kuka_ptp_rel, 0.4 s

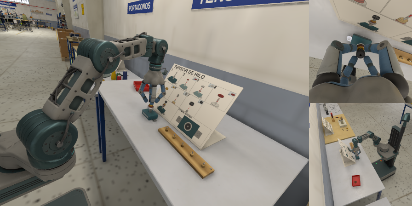R joints 62 -77 33 58 15 89 122, 586 -51 100, 0 -1 -100, -54 -84 1, 34, tips 0 -26 157, 26 0 157, 0 27 157, -26 0 157. Torso joints 520. Base. Camera 141 -557 415, 61 66 -44, 77 -63 12

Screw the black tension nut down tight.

PTP_REL {A1 -1.90, A2 3.58, A3 -1.80, A4 3.13, A5 -9.22, A6 -1.26, A7 -39.00}
GRIP(38.9)
SET_thumb({thumb_x 0.0, thumb_y -1.4, thumb_z 0.9})
SET_index({index_x 1.1, index_y 0.0, index_z 1.0})
SET_middle({middle_x 0.0, middle_y 1.2, middle_z 0.1})
SET_ring({ring_x -2.0, ring_y 0.0, ring_z 1.2})
SET_torso({t1 1.2})
